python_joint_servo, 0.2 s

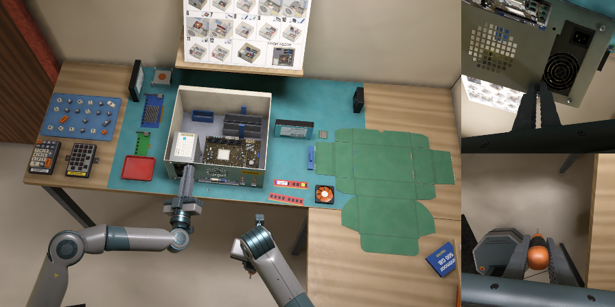R joints 148 56 -122 100 -58 103 -131, 498 -403 1066, 0 1 -100, -19 -98 -1, 29. L joints 105 -7 -113 80 -164 81 138, 827 -153 1001, 100 -1 0, 1 90 -44, 8. Torso joints 505. Base. Camera 200 -381 2401, 45 6 -89, 10 -99 -1
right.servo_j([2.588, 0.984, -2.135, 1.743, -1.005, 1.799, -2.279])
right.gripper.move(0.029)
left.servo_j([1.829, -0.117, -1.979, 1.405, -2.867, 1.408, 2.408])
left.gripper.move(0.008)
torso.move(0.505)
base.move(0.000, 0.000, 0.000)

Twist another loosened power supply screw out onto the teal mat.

right.servo_j([2.589, 0.983, -2.134, 1.741, -1.004, 1.801, -2.280])
right.gripper.move(0.020)
left.servo_j([1.889, -0.134, -2.053, 1.444, -2.783, 1.397, 2.226])
left.gripper.move(0.000)
